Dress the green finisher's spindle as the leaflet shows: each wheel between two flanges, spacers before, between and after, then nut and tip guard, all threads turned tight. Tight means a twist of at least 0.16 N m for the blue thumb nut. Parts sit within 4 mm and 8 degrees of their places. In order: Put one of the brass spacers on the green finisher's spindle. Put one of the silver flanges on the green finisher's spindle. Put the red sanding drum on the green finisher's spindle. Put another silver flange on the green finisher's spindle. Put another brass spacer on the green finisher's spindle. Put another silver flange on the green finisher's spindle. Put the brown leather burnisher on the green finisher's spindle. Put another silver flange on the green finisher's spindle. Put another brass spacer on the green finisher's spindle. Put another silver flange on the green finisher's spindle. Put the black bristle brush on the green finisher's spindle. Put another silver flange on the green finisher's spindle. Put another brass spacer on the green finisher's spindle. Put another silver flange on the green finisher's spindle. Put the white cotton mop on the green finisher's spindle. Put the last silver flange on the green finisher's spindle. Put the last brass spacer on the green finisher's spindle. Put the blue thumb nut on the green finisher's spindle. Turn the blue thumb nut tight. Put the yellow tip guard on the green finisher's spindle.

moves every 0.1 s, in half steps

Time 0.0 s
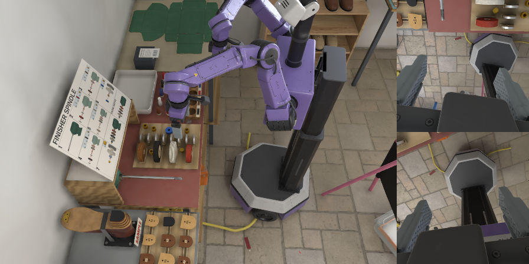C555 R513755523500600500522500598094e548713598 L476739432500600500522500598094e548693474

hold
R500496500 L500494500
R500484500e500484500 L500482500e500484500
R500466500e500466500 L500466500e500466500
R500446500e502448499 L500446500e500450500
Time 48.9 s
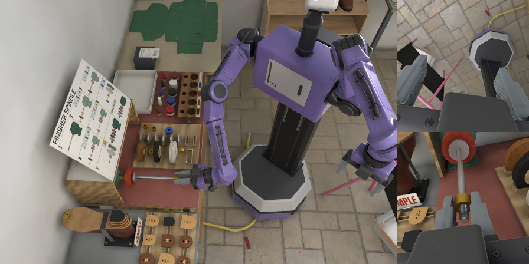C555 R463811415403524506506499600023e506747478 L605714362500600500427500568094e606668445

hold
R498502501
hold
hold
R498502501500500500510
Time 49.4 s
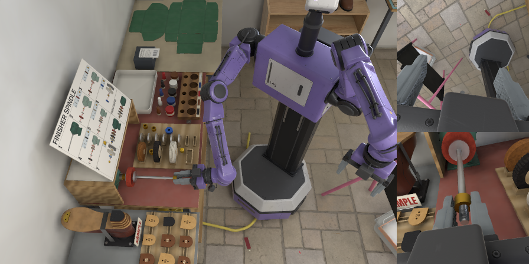C555 R463811415403523505505499600023e506747478 L605714362500600500427500568094e606668445

hold
hold
hold
R506498500
R529498498
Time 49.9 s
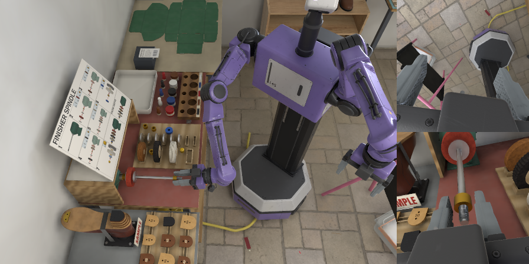C555 R463811415403523506506499600033e506747478 L605714361500600500427500568094e606668445

R554498499499500498500
R576500504499500488500e505482495
R585500516498500478500
R570500536499500465500
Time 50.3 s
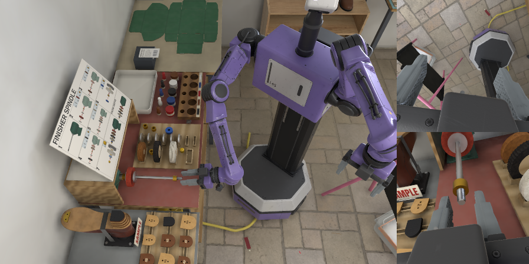C555 R471811415404526505505500600033e507745477 L605714361500600500427500568094e606668445

R546496560498500457500
R515490583499500452500
R494484599499500451522
R480480614499502451500
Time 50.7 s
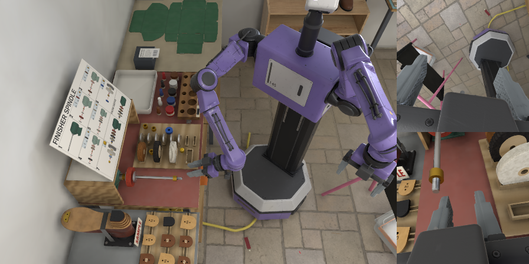C555 R478810426413550504504499600033e494736487 L605714361500600500427500568094e606668445

R471476620497502451500e388464650
R467476626497502451500e399476667
R465476628497502451500e417486677
R465478626499502451500e435492684
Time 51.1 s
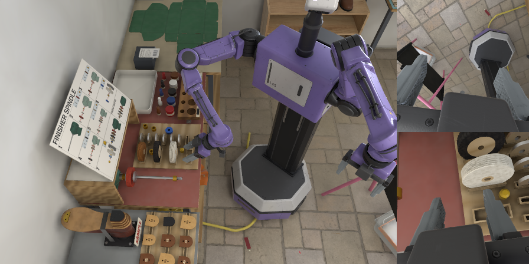C555 R474807443427569503504500600055e478731511 L605714361500600500427500568094e606669445

R468482625499502451500
R471492618499500451500
R474504609499500451500
R477526598499500451500
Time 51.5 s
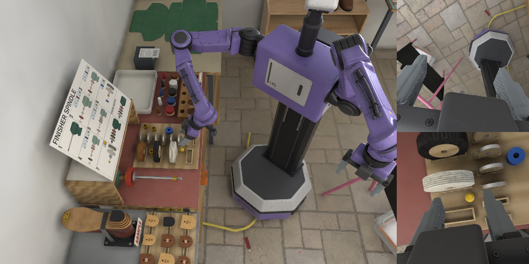C555 R469805464451587502504500600055e472732539 L605714362500600500427500568094e606668445

R482546584499502451500
R488564568498502457500
R493566548498502463500
R495550528499500475500
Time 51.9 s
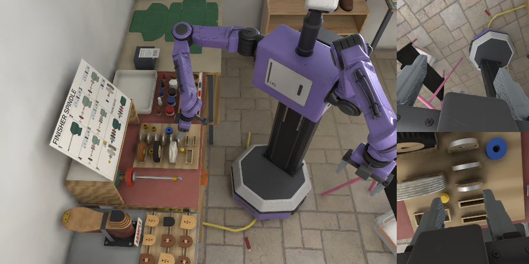C555 R466813476474596501505500600055e474735555 L605714362500600500427500568094e606668445

R498528515
hold
hold
hold
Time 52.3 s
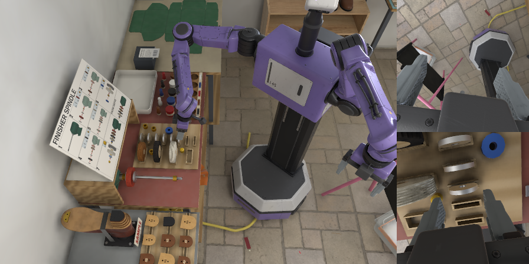C555 R466817477479598501505500600055e474736556 L605714362500600500427500568094e606668445

hold
R500516500
R500532500
R502552499
R502560499e499526488
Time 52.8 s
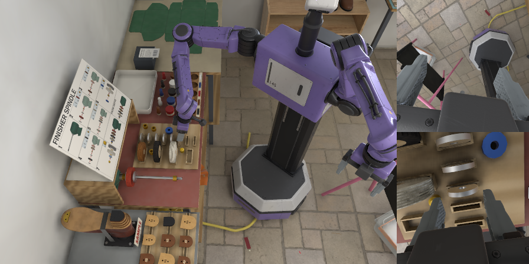C555 R466819478479598501505500600055e474737555 L605714362500600500427500568094e606668445

R500562500
R500556500
R500538500
hold
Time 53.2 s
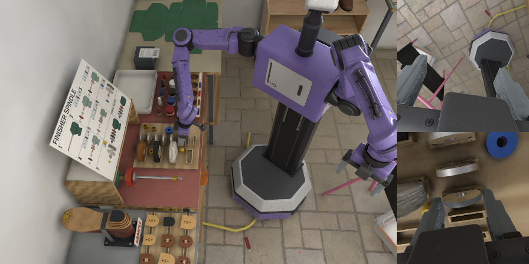C555 R466829477479598502505499600055e474741553 L605714362501600500427500568094e606668445

hold
R500502500498500501481
hold
hold
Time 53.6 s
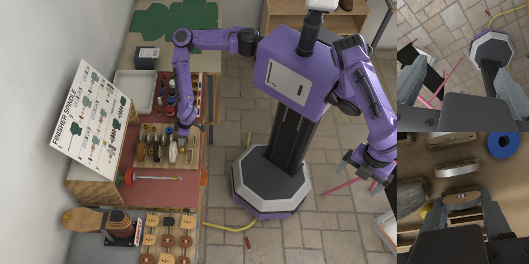C555 R466830477479598501505500600047e474742553 L605714362500600500427500568094e606668445

hold
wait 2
R500476500
R502452493
R514434461494500500500
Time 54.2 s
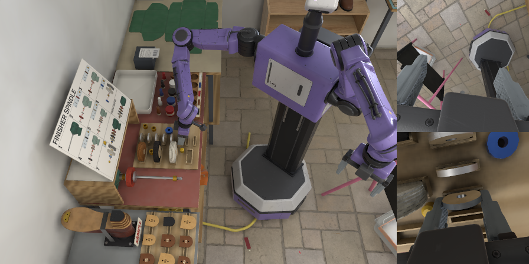C555 R466829477479598501505500600047e474741554 L605714361500600500427500568094e606668445

R527434424489500499500
R540446389485500500500
R544458367484500500500
R548468358484500500500e496508395
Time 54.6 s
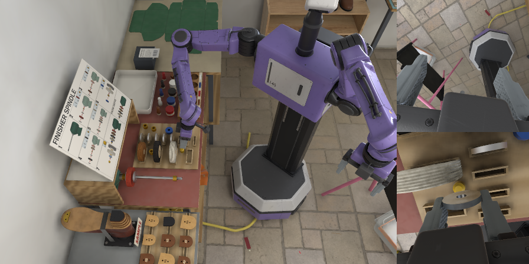C555 R471819463479598494505507600047e473738545 L605714362500600500427501568094e606668445

R549472356484500500500
R547476356484500500500
R545476355482500501500
R538480352482500501500
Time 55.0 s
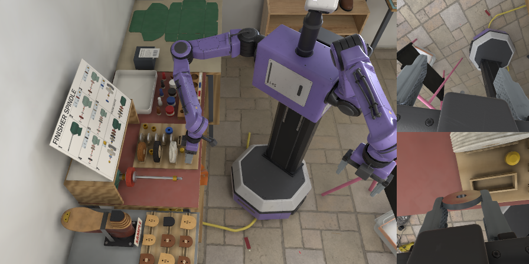C555 R478815440479597486505515599047e473740527 L605714362501600500427501568094e606669445

R529482353482500501500
R516488365484500500500e533520403
R506492386486500502500
R500496425490500501500
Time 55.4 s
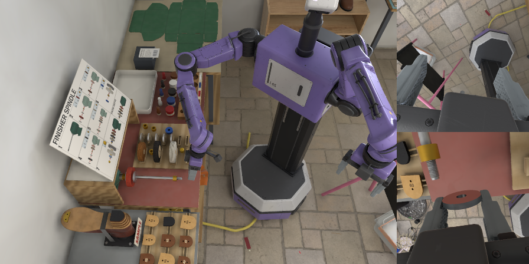C555 R481812419478595479505523597047e478742511 L605715361501600500427500568094e606669445

R499498461
R498498486
hold
hold
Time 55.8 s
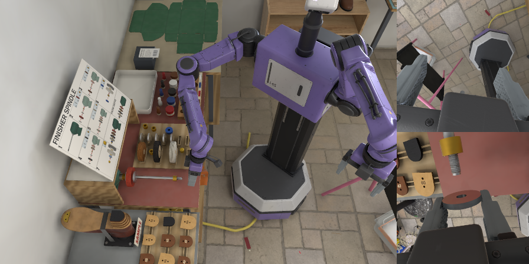C555 R481812414478595476505526597047e479743508 L605714361500600500427500568094e606669445

hold
R479500500500500506500
R461500501499500513500
R451500501499500513500
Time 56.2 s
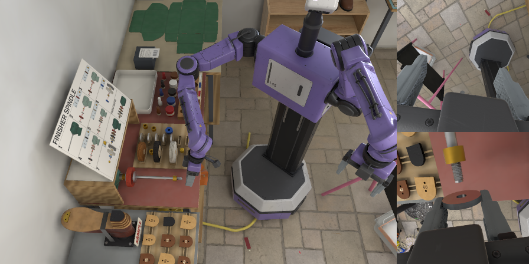C555 R479812414476594476505526596047e479743508 L605714361500600500427500568094e606669445

R451500503501500510500
R453502503
R449502504
R449502504
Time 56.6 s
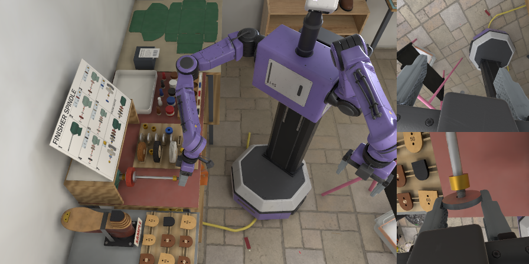C555 R470812414472593476503526597047e479742508 L605714361500600500427500568094e606669445

R449502504
R463500502
hold
hold
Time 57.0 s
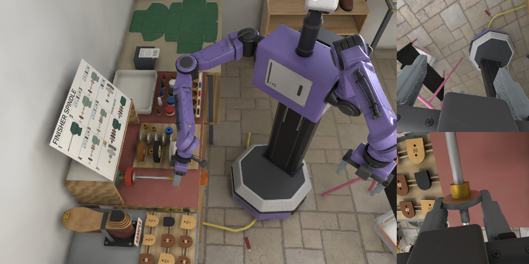C555 R464812414472593476503526597047e479742509 L605714362500600500427500568094e606669445

hold
hold
R500502500500500500510
hold
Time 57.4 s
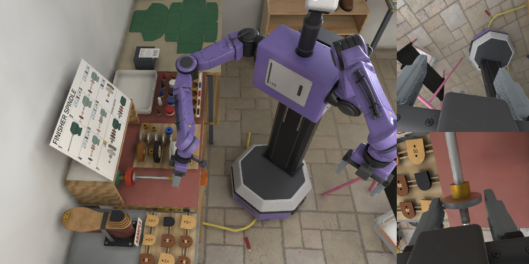C555 R464813414472593476503526597057e479742509 L605714362500600500427500568094e606669445

R502498501
R512476507
R522454512499504498500
R520438519499516496500
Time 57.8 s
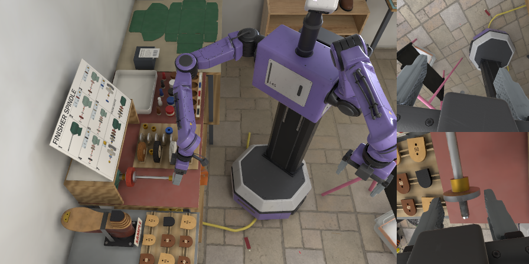C555 R466809415472593476504526597057e478741510 L605714361501600500427500568094e606669445

R506436528500532492500
R486440533501544487500
R468446536500550485475e493480519
R457458541500550485500e491486521
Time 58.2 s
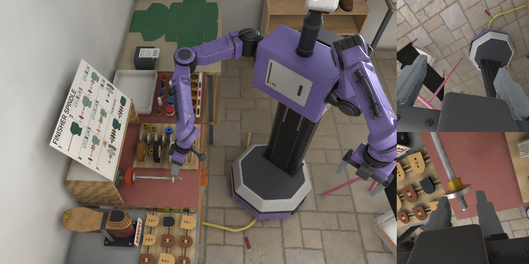C555 R464799420473595482527525593032e477736513 L605714361500600500427500568094e606669445

R450470543500552485500e492492525
R445482549500552485500e492498523
R443492549500552485500
R442500552500552485500
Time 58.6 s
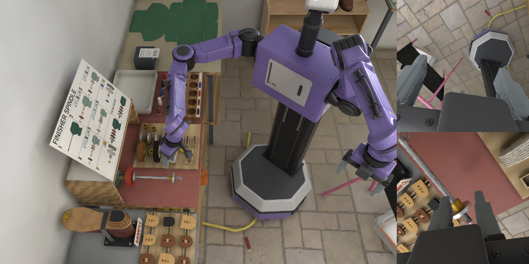C555 R456796428477597489554522581032e475735517 L605714362500600500427500568094e606668445

R440506552498552486500
R440510552499550488500
R440512552499550488500
R440512552500550485500
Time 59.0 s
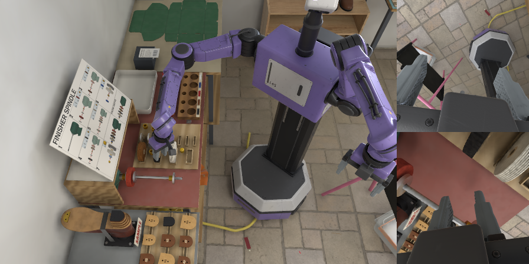C555 R446798436481598494576518563032e474736521 L605714362500600500427500568094e606668445

R438514553500552485500
R437514551500552485500
R439516550500552485500
R439514550499552488500
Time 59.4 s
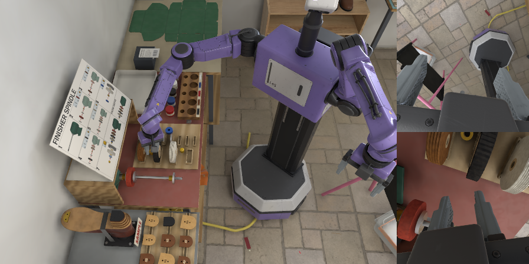C555 R438800443488599498590512542032e474737523 L605714361500600500427500568094e606668445

R440514552499552488500
R440512552499552488500
R440512552500550485500
R443512547500548485500
